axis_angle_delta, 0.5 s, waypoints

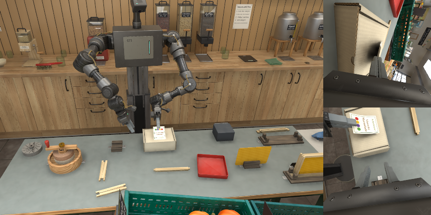R 601 -98 1011, 6 42 -90, 100 -7 3, 40. L 558 77 973, 86 -5 -50, 50 -3 86, 0. Base. Camera 1854 -140 1910, -84 15 -51, 17 98 1

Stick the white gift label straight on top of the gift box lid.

right position: 0.0 0.0 0.0
left position: -0.7 0.0 -2.1; gripper: 0.0
base: 0.0 0.0 0.0
